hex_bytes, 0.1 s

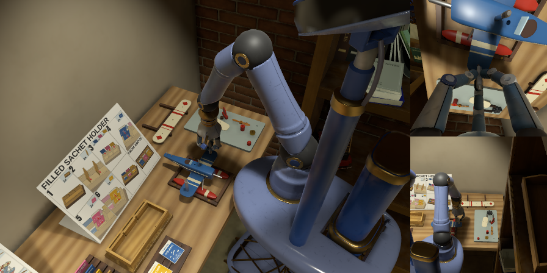R -24 969 830, -1 100 5, -73 -4 68, 7, tips 0 -10 146, 10 6 147, -11 7 146. Base. Camera 1075, -3 74 67, 100 5 0

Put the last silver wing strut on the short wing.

800802813800800800FFF800800800800800800800800800800800800
